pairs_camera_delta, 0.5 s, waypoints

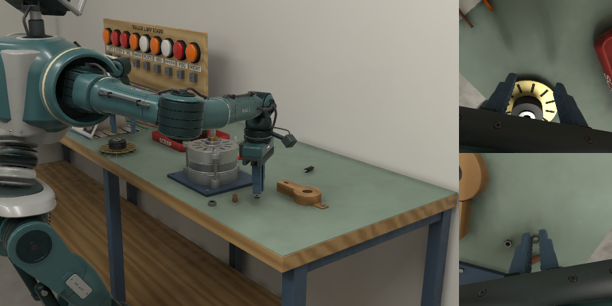R 71 85 1467, 1 96 29, -34 28 -90, 12. L -355 -79 1995, 1 96 30, 99 4 -15, 56. Base. Camera 1412, 0 -96 -29

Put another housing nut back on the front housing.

R: position x=-6 y=-102 z=-3 rotation rx=-0.5 ry=-30.5 rz=-9.2 grip=-12 | L: position x=+0 y=+0 z=+0 rotation rx=+0.0 ry=-0.1 rz=-0.1 | base forward=+0 left=+0 turn_left=+0.0
